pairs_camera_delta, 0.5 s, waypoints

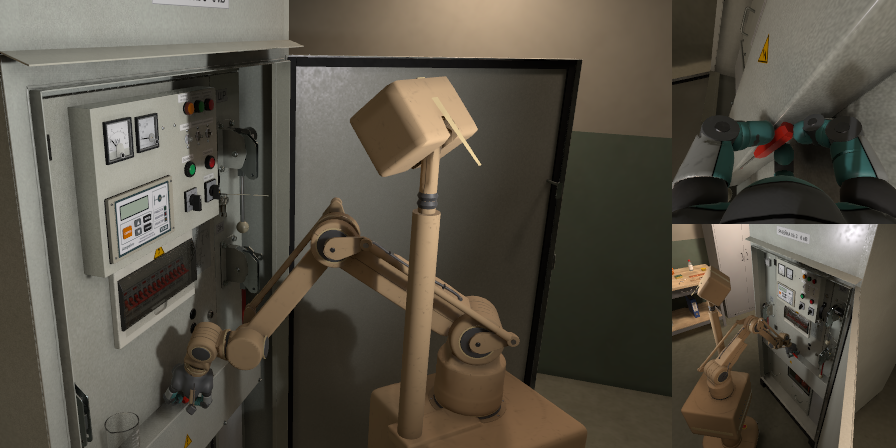R -378 434 1576, -34 73 59, -86 -50 12, 23, tips 0 -22 110, 19 11 110, -19 11 111. Camera 920, 3 -95 -31

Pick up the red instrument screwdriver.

position x=-1 y=+0 z=+1 grip=-20 thumb thumb_x=+0 thumb_y=+14 thumb_z=-14 index index_x=-17 index_y=-10 index_z=-19 middle middle_x=+17 middle_y=-10 middle_z=-20
